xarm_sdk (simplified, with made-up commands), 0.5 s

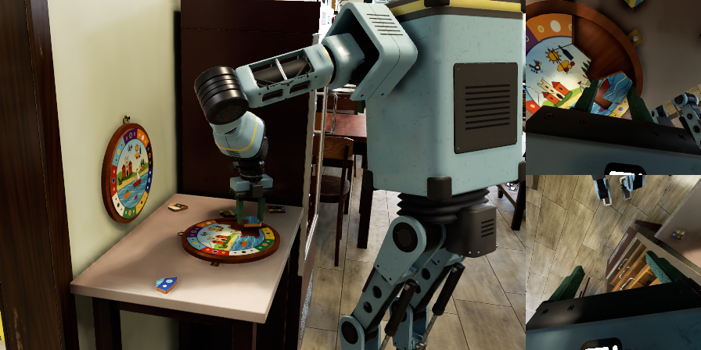R 286 -89 330, 0 0 -100, 0 100 0, 110. L 267 379 45, 0 0 -100, -11 -99 0, 52. Base. Camera -815 1038 569, 80 -52 -30, -53 -85 4
right.set_servo_cartesian([285.7, -88.7, 330.2, 180.0, 0.0, 180.0])
right.set_gripper_position(850)
left.set_servo_cartesian([266.6, 378.5, 44.5, 179.9, 0.0, -6.5])
left.set_gripper_position(400)
base.move(0.0, 0.0, 0.0)

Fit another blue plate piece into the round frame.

right.set_servo_cartesian([285.9, -88.8, 330.1, 180.0, 0.0, 180.0])
left.set_servo_cartesian([237.8, 394.0, 38.1, 180.1, 0.0, -21.7])
left.set_gripper_position(376)
